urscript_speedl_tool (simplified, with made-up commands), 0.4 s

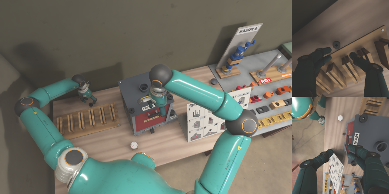R 49 666 333, 0 100 0, -47 0 88, 34, tips 0 -26 145, 12 25 147, -12 25 146. L -376 1028 571, 0 100 -1, 96 0 -30, 45, tips 0 32 146, 12 -30 147, -12 -30 147. Base. Camera 1109, 1 86 51, 100 -1 0

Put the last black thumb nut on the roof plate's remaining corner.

right: speedl(in_tool([0.000, 0.000, 0.000, 0.00, 0.00, 0.00]), a=5)
right: rq_move(186)
right: set_thumb([0.000, 0.000, 0.000])
right: set_index([0.000, 0.000, 0.000])
right: set_middle([0.000, 0.000, 0.000])
left: speedl(in_tool([0.015, -0.028, 0.027, 0.00, 0.00, -0.11]), a=5)
left: rq_move(164)
left: set_thumb([0.000, 0.000, 0.000])
left: set_index([0.000, 0.000, 0.000])
left: set_middle([0.000, 0.000, 0.000])
set_base([0.000, 0.000, 0.000])
